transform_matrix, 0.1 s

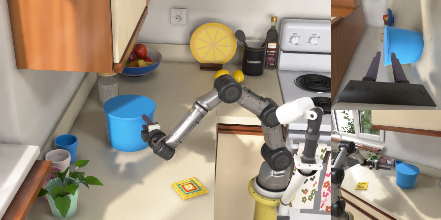R 485 -79 166, 40 -91 -8, -2 8 -100, 30. Camera 244 1577 1101, 9 -88 -47, -99 -10 1
matrix: -0.916 -0.018 0.402 0.485 -0.402 0.084 -0.912 -0.079 -0.017 -0.996 -0.085 0.166; gripper: 0.030

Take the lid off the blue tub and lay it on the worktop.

matrix: -0.908 0.000 0.418 0.495 -0.418 0.012 -0.908 -0.075 -0.005 -1.000 -0.011 0.157
